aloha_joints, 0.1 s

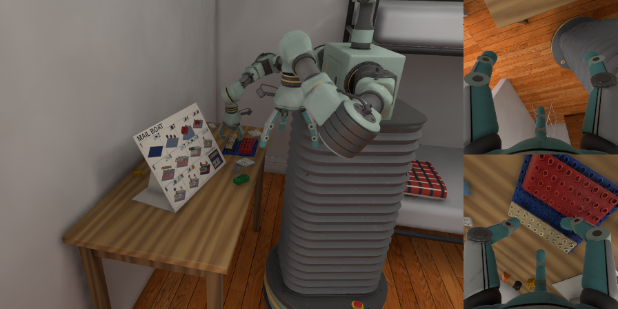R joints 73 54 -98 106 100 -108 14, 431 -373 70, -6 -31 -95, 22 92 -32, 74, tips 0 -46 146, 39 22 147, -39 22 147. L joints 86 63 -55 140 -124 145 -67, 300 286 343, 0 0 -100, 0 -100 0, 142, tips 0 82 147, 71 -41 147, -71 -41 147. Torso joints 340. Base. Camera 482 1143 714, -3 -90 -44, -100 2 2
[1.505, 1.106, -0.960, 2.441, -2.160, 2.528, -1.173, 1.00, 0.000, 0.082, 0.147, 0.071, -0.041, 0.147, -0.071, -0.041, 0.147, 1.273, 0.947, -1.714, 1.842, 1.750, -1.879, 0.238, 0.52, 0.000, -0.046, 0.146, 0.039, 0.022, 0.147, -0.039, 0.022, 0.147, 0.340, 0.000, 0.000, 0.000]

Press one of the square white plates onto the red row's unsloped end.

[1.505, 1.106, -0.960, 2.441, -2.160, 2.528, -1.173, 1.00, 0.000, 0.082, 0.147, 0.071, -0.041, 0.147, -0.071, -0.041, 0.147, 1.310, 0.930, -1.720, 1.970, 1.805, -1.862, 0.533, 0.59, 0.000, -0.050, 0.146, 0.043, 0.025, 0.146, -0.043, 0.025, 0.147, 0.340, 0.000, 0.000, 0.000]
